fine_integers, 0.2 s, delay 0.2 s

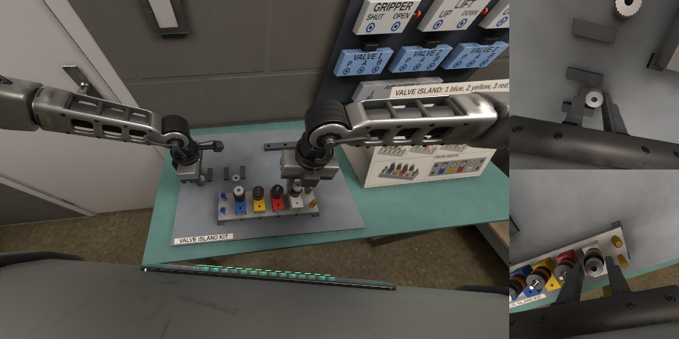R 323 -95 931, 0 0 -100, 3 -100 0, 35. L 372 200 846, 0 0 -100, -99 -15 0, 24. Base. Head 4 57. Camera 110 5 1329, 54 4 -84, 7 -100 0
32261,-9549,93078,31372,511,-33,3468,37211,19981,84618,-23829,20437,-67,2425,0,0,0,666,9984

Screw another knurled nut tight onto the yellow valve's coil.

32288,-9545,93108,27564,15062,18,3468,37222,19986,84661,-23835,20435,-85,131,-13,1,0,665,9982
